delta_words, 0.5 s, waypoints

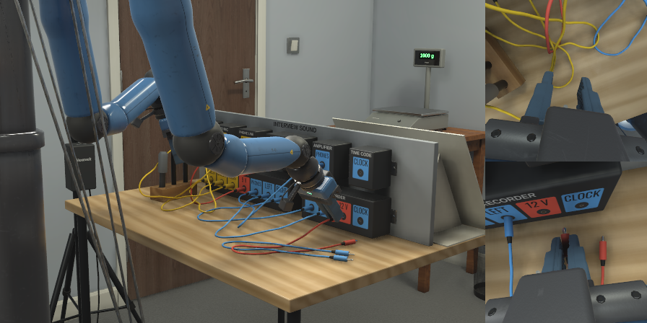R 225 436 1597, 49 77 41, 65 -1 -76, 10. L -179 349 1880, 26 96 3, 11 0 -99, 34. Base. Camera 500, 0 19 98, 100 0 0

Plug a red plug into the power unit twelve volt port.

R left 154 up 88 away 6 ccw 6 close 10 L right 0 B500500500
